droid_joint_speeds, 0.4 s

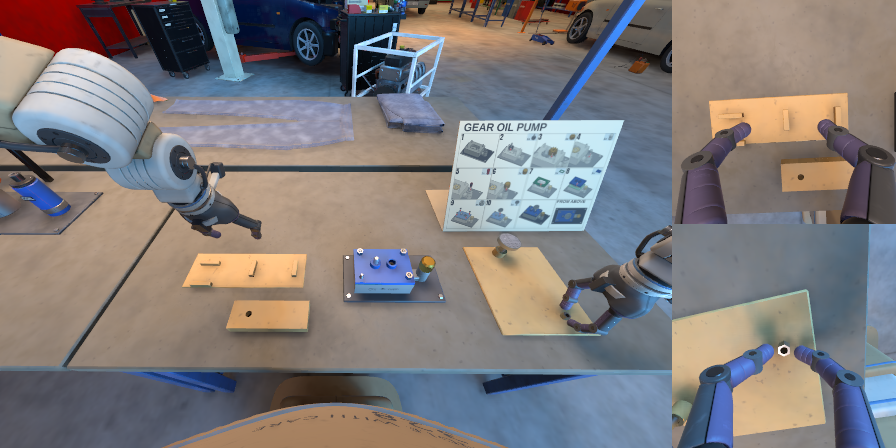R joints 126 81 -136 109 -76 1 -49, 285 -508 28, 0 0 -100, -97 25 0, 21, tips 0 -19 146, 0 19 146. L joints 129 28 -121 122 -62 2 -90, 411 215 143, 31 0 -95, -2 -100 -1, 72, tips 0 45 146, 0 -44 147. Torso joints 430. Base. Head 0 48. Camera 106 -2 517, 67 0 -75, 0 -100 0

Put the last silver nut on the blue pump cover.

[-0.04, -0.01, -0.01, 0.00, 0.04, -0.02, 0.00, 0.83, 0.000, 0.000, 0.000, 0.000, 0.000, 0.000, 0.00, 0.00, 0.00, 0.00, 0.00, 0.00, 0.00, 0.43, 0.000, 0.000, 0.000, 0.000, 0.000, 0.000, 0.000, 0.000, 0.000, 0.000, 0.00, 0.00]
